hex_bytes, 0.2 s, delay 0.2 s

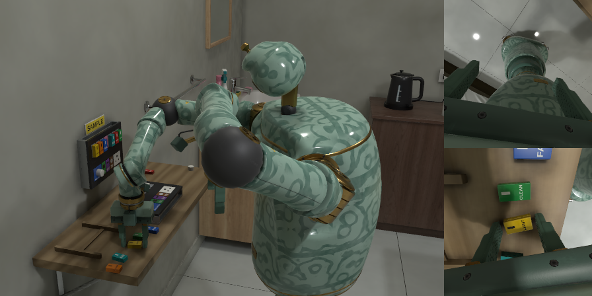R -235 703 1127, 1 100 0, 100 -1 -3, 50. L -6 455 929, 0 100 0, -15 0 99, 110. Base. Camera 1567, 1 35 94, 100 -2 0

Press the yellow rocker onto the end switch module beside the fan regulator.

7FE7FB793800800800C2E800800800800800800000800800800
